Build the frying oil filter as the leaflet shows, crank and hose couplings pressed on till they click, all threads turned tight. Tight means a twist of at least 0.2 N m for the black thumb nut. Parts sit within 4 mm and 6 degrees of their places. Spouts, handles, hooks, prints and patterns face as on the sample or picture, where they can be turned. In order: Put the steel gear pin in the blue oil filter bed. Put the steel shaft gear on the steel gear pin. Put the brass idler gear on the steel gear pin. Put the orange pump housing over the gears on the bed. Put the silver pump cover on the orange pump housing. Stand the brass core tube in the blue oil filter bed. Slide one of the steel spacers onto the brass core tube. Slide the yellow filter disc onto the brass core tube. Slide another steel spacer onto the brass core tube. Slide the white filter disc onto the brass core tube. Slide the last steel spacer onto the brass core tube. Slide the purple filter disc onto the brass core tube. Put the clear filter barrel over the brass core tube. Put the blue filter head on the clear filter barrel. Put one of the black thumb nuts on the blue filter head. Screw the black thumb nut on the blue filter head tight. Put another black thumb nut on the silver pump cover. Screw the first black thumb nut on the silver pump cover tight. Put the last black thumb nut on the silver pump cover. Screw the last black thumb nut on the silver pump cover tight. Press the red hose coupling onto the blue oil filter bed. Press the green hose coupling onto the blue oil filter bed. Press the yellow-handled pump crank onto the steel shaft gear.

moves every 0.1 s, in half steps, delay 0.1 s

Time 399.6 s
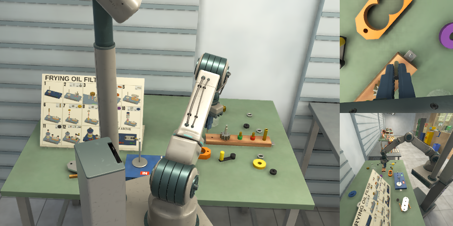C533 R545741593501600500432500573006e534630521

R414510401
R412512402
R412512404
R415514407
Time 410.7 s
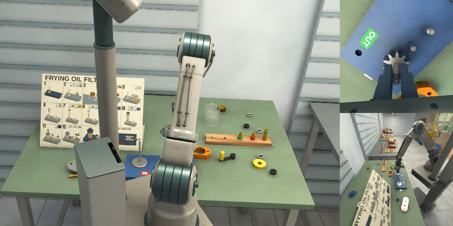C533 R518748554500600500432499573011e521613509

R500508500
hold
R500504500500498500510
R500504500500498500509
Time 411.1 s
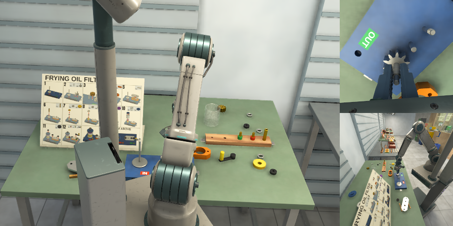C533 R518749554500600501432499573011e521614510

hold
hold
hold
hold
R500468500
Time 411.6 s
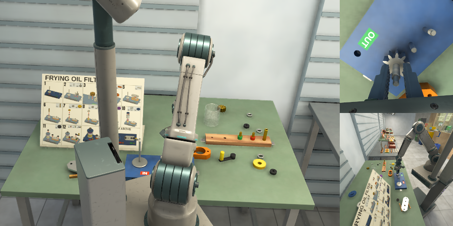C533 R517749554500600501431499573020e521614510

R504436498
R523412489504496498500
R548406480505492493500
R579426469507488491500
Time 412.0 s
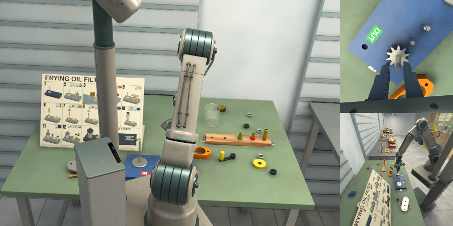C533 R521735552501600502430499571020e522604496

R604456458509486491540
R617478452509486493540
R619488450509486493529
R619494448511486491500
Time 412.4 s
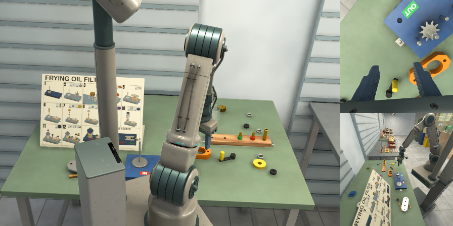C533 R544726543507599509423499564064e528598483

R616498446511486491500
R614500440509488493500
R611500435509488493500
R604500429511486493500
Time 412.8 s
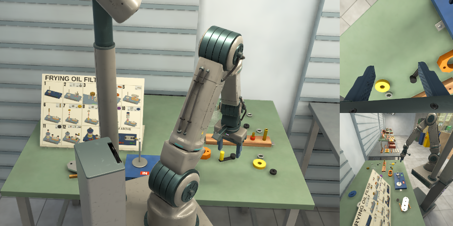C533 R569725530511598518417500556064e538597472

R598500426511486493500
R597500420511488493500e548506432
R595500414511488495500e544508428
R590500411511486495500e543512418
